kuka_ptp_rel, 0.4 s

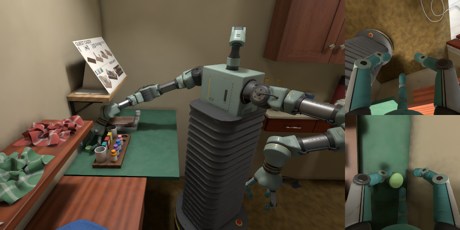R joints 58 41 -63 53 78 -47 75, 720 -411 845, 63 7 -77, 48 -82 32, 54, tips 0 -35 146, 30 17 147, -30 17 146. L joints 23 97 -51 138 95 -79 -50, 245 416 905, 0 0 -100, 50 87 0, 60, tips 0 38 146, 33 -19 146, -33 -19 146. Torso joints 410. Base. Camera 857 648 1511, -52 -74 -43, -82 57 4

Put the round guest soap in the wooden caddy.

R: PTP_REL {A1 -0.22, A2 -0.74, A3 0.17, A4 -1.51, A5 0.40, A6 0.46, A7 -1.38}
R: GRIP(54.0)
L: GRIP(59.8)
